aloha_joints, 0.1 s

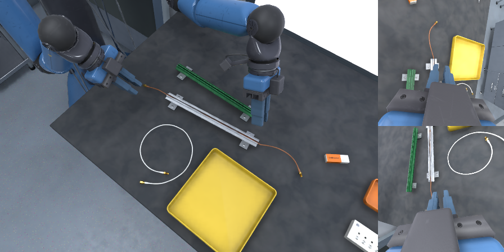R joints -6 7 139 21 -112 2, 471 -103 94, 47 38 -79, 36 -91 -22, 15. L joints -9 51 67 13 -88 21, 777 57 117, 45 -30 -84, 8 -92 37, 15. Torso joints 481. Camera 873 -288 705, -31 31 -90, 70 72 1
[-0.151, 0.899, 1.164, 0.234, -1.540, 0.374, 0.16, -0.097, 0.115, 2.434, 0.367, -1.953, 0.035, 0.16, 0.481]

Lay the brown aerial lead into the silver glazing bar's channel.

done
